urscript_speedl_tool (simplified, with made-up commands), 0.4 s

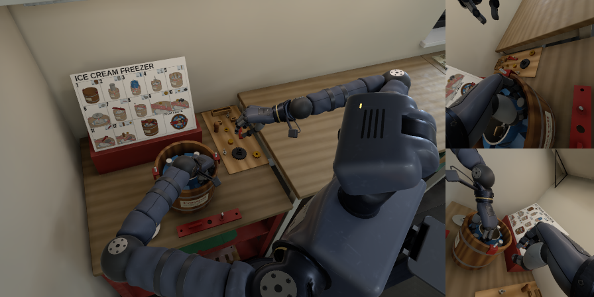R 113 760 679, -43 90 4, -90 -43 7, 6, tips 15 32 125, 15 62 126, 6 44 74, -10 40 66, -22 39 59. L -10 902 578, 0 100 2, -46 2 -89, 27, tips 15 -25 124, 24 -67 126, 6 -68 125, -10 -40 66, -22 -39 60. Base. Camera 1063, 5 78 62, 100 -6 0

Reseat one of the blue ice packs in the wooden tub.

right: speedl(in_tool([0.000, 0.000, 0.000, 0.00, 0.00, 0.00]), a=5)
right: rq_move(238)
right: set_thumb([0.000, 0.000, 0.000])
right: set_index([0.000, 0.000, 0.000])
right: set_middle([0.000, 0.000, 0.000])
right: set_ring([0.000, 0.000, 0.000])
right: set_little([0.000, 0.000, 0.000])
left: speedl(in_tool([0.003, 0.004, 0.000, 0.00, 0.01, 0.04]), a=5)
left: rq_move(197)
left: set_thumb([0.000, -0.013, 0.001])
left: set_index([-0.001, 0.012, 0.000])
left: set_middle([0.000, 0.013, 0.000])
left: set_ring([0.000, 0.000, 0.000])
left: set_little([0.000, 0.000, 0.000])
set_base([0.000, 0.000, 0.000])
